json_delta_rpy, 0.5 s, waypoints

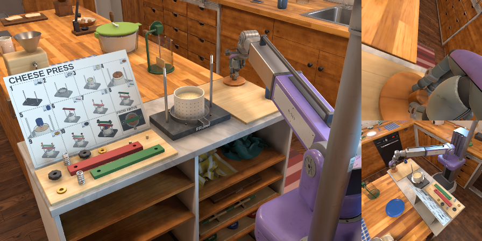R 815 -244 44, -1 1 -100, 95 -31 -1, 14, tips 15 33 122, 24 62 123, 6 62 123, -8 29 68, -17 30 59. Camera -383 698 698, 76 -42 -50, -50 -87 -3

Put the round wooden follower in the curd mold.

{"arm": {"position": {"x": -13.1, "y": 31.3, "z": 69.5}, "rotation": {"roll": -0.2, "pitch": -0.2, "yaw": 3.0}, "grip": 0.00, "thumb": {"thumb_x": 1.1, "thumb_y": 12.3, "thumb_z": -4.2}, "index": {"index_x": -0.9, "index_y": -4.9, "index_z": -1.4}, "middle": {"middle_x": -0.1, "middle_y": -6.3, "middle_z": -2.2}, "ring": {"ring_x": 0.0, "ring_y": -0.7, "ring_z": -4.1}, "little": {"little_x": 0.3, "little_y": 0.1, "little_z": -0.9}}}
